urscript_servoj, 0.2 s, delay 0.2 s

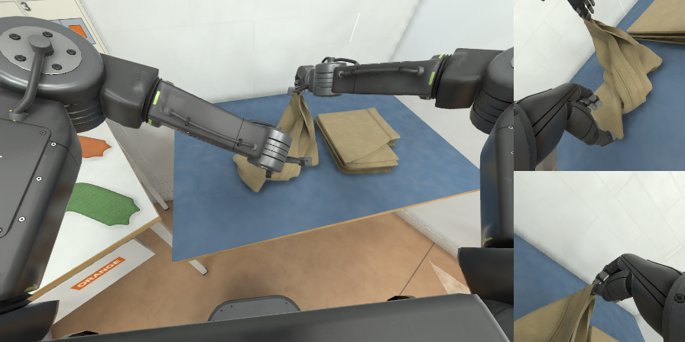R joints 108 36 -124 85 36 -38 89, 715 -199 217, 43 0 -90, 90 1 43, 0, tips 13 39 103, 17 49 105, 3 40 106, -11 39 102, -23 40 92. L joints 108 3 -118 107 61 -69 112, 470 -68 131, 0 1 -100, -100 3 0, 50, tips 12 -10 105, 18 -71 106, 3 -72 105, -10 -74 102, -24 -75 92. Torso joints 687. Base. Head -5 52. Camera 129 -8 570, 60 -6 -80, -9 -100 0
servoj([1.8889, 0.6326, -2.1672, 1.4877, 0.6287, -0.6555, 1.5509]) # right
rq_move(255) # right
set_thumb([0.013, 0.039, 0.103]) # right
set_index([0.017, 0.049, 0.105]) # right
set_middle([0.003, 0.040, 0.106]) # right
set_ring([-0.011, 0.039, 0.102]) # right
set_little([-0.023, 0.040, 0.092]) # right
servoj([1.8926, 0.0584, -2.0660, 1.8645, 1.0725, -1.1990, 1.9576]) # left
rq_move(98) # left
set_thumb([0.012, -0.010, 0.105]) # left
set_index([0.018, -0.071, 0.106]) # left
set_middle([0.003, -0.072, 0.105]) # left
set_ring([-0.010, -0.074, 0.102]) # left
set_little([-0.024, -0.075, 0.092]) # left
set_torso([0.687])
set_base([0.000, 0.000, 0.0000])
set_head([-0.0924, 0.9161])

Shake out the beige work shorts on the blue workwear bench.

servoj([1.8919, 0.6324, -2.1674, 1.4886, 0.6317, -0.6558, 1.5487]) # right
rq_move(254) # right
set_thumb([0.019, 0.077, 0.074]) # right
set_index([0.017, 0.026, 0.093]) # right
set_middle([0.005, 0.027, 0.097]) # right
servoj([1.7489, -0.0475, -2.0417, 1.6468, 1.0081, -1.1656, 1.8569]) # left
rq_move(81) # left
set_thumb([0.012, -0.005, 0.105]) # left
set_index([0.018, -0.073, 0.106]) # left
set_middle([0.003, -0.073, 0.105]) # left
set_ring([-0.010, -0.073, 0.102]) # left
set_little([-0.023, -0.075, 0.092]) # left
set_torso([0.686])
